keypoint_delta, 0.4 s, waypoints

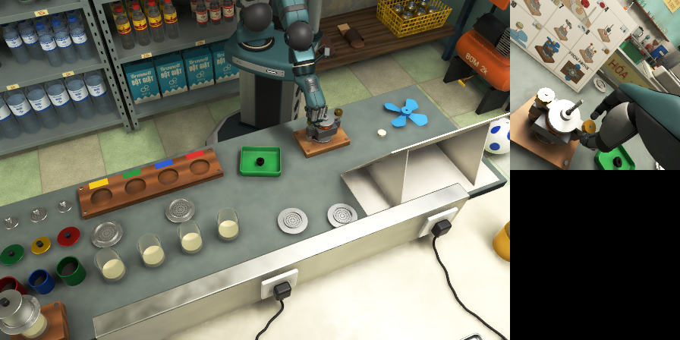R 165 870 871, 0 100 0, 29 0 -96, 17, tips 14 24 124, 15 69 125, 6 43 74. Base. Camera 1784, 0 79 62, 100 0 0

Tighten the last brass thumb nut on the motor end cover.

R499500503502500495499500504t500501500i500500500m500501500 B500500501
